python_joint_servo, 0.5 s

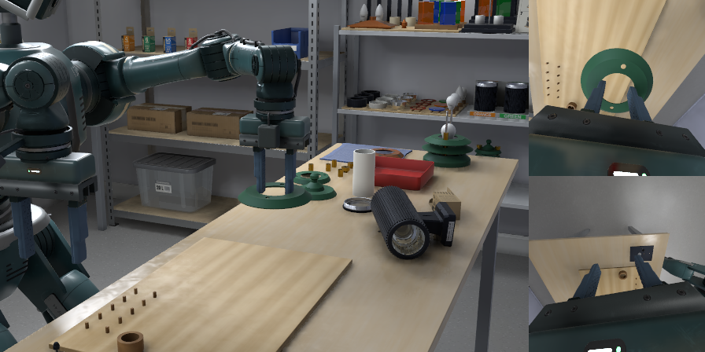R joints 131 67 -124 94 -75 94 103, 444 -409 988, 0 0 -100, -99 -17 0, 61. L joints 103 6 -96 58 103 -93 -33, 557 24 966, 0 0 -100, 99 11 0, 39. Torso joints 316. Base. Camera 1022 -1062 1311, -39 88 -27, 91 41 -1
right.servo_j([2.293, 1.164, -2.169, 1.641, -1.303, 1.633, 1.806])
right.gripper.move(0.061)
left.servo_j([1.791, 0.110, -1.684, 1.004, 1.802, -1.618, -0.575])
left.gripper.move(0.039)
torso.move(0.316)
base.move(0.000, 0.000, 0.000)

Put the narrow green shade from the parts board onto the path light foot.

left.servo_j([1.897, 0.356, -1.655, 1.152, 1.844, -1.724, -0.563])
left.gripper.move(0.044)
